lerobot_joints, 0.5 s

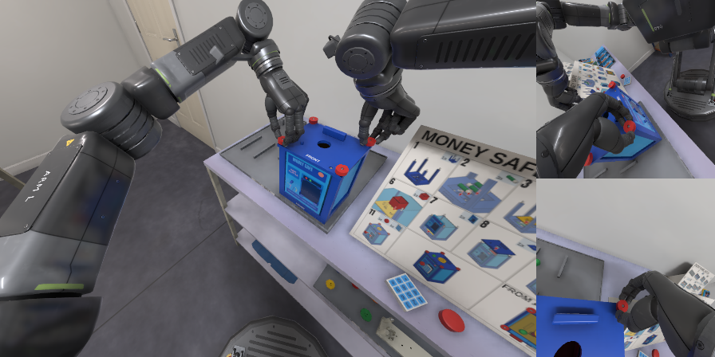R joints 141 16 -120 89 97 -96 116, 547 -137 222, 0 -1 -100, 54 -84 1, 17, tips 16 30 124, 23 62 125, 6 62 125, -10 42 56, -22 42 51. L joints 111 19 -81 58 132 -101 -78, 526 63 220, -1 -2 -100, 60 80 -2, 16, tips 15 -31 124, 24 -64 126, 6 -61 125, -10 -42 56, -22 -42 51. Torso joints 188. Base. Head 12 38. Camera 158 17 470, 66 16 -73, 20 -98 -3
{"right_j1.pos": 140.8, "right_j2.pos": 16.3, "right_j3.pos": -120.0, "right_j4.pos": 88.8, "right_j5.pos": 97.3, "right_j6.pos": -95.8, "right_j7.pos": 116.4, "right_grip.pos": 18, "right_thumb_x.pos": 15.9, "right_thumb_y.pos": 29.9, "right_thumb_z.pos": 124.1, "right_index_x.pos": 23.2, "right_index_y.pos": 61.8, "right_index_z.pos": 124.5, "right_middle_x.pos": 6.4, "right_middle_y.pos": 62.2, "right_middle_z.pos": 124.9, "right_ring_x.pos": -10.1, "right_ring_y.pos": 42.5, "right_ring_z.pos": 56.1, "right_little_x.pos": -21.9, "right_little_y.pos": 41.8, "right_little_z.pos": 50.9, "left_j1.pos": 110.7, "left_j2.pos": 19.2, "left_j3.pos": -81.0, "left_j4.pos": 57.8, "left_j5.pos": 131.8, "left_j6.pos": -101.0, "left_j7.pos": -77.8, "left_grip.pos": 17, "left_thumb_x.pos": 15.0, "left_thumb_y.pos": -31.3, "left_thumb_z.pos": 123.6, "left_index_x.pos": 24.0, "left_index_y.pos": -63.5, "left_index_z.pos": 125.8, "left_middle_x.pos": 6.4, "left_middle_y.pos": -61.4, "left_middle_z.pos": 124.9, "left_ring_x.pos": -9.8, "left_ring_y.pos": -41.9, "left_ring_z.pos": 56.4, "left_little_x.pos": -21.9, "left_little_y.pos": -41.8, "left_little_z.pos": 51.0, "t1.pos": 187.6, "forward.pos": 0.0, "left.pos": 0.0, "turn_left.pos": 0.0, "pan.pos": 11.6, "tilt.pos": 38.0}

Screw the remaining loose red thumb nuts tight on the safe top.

{"right_j1.pos": 140.6, "right_j2.pos": 15.3, "right_j3.pos": -120.3, "right_j4.pos": 87.4, "right_j5.pos": 98.2, "right_j6.pos": -97.0, "right_j7.pos": 117.6, "right_grip.pos": 23, "right_thumb_x.pos": 15.7, "right_thumb_y.pos": 27.7, "right_thumb_z.pos": 124.3, "right_index_x.pos": 23.1, "right_index_y.pos": 64.3, "right_index_z.pos": 124.6, "right_middle_x.pos": 6.0, "right_middle_y.pos": 64.3, "right_middle_z.pos": 125.0, "right_ring_x.pos": -10.3, "right_ring_y.pos": 41.0, "right_ring_z.pos": 56.1, "right_little_x.pos": -21.3, "right_little_y.pos": 41.1, "right_little_z.pos": 51.2, "left_j1.pos": 110.9, "left_j2.pos": 18.2, "left_j3.pos": -81.1, "left_j4.pos": 56.4, "left_j5.pos": 131.6, "left_j6.pos": -103.1, "left_j7.pos": -80.1, "left_grip.pos": 25, "left_thumb_x.pos": 15.1, "left_thumb_y.pos": -27.6, "left_thumb_z.pos": 123.8, "left_index_x.pos": 24.1, "left_index_y.pos": -67.3, "left_index_z.pos": 125.9, "left_middle_x.pos": 6.3, "left_middle_y.pos": -65.2, "left_middle_z.pos": 125.3, "left_ring_x.pos": -9.8, "left_ring_y.pos": -40.8, "left_ring_z.pos": 56.5, "left_little_x.pos": -21.2, "left_little_y.pos": -41.0, "left_little_z.pos": 51.6, "t1.pos": 187.8, "forward.pos": 0.1, "left.pos": 0.0, "turn_left.pos": 0.0, "pan.pos": 11.5, "tilt.pos": 38.0}
